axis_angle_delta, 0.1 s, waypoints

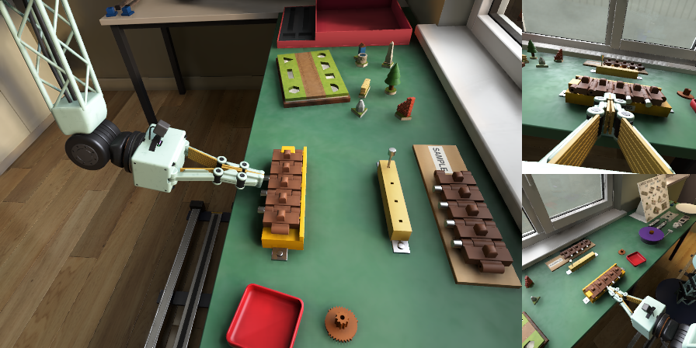R 676 289 36, 76 -58 -28, -61 -80 0, 0. Base. Camera 466 -162 527, 32 64 -70, 85 -52 -8

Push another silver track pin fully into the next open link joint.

position: 1.1 -0.9 -0.3; rotation: 0.77 0.56 0.32 0.9; gripper: 0.0
base: 0.0 0.0 -0.1
